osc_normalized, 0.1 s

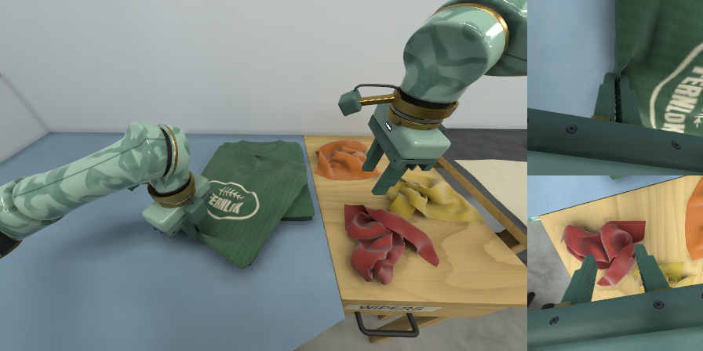R 463 -202 1009, 8 -1 -100, 100 -3 8, 46. L 428 147 882, 1 -1 -100, 88 -47 2, 4. Base. Head 0 43. Camera 206 0 1252, 73 0 -68, 0 -100 0

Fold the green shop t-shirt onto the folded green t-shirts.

[0.000, 0.000, 0.000, 0.000, 0.000, 0.000, 0.16, -0.025, 0.058, -0.007, 0.006, 0.002, -0.043, 0.99, 0.000, 0.000, 0.000, 0.000, 0.000]
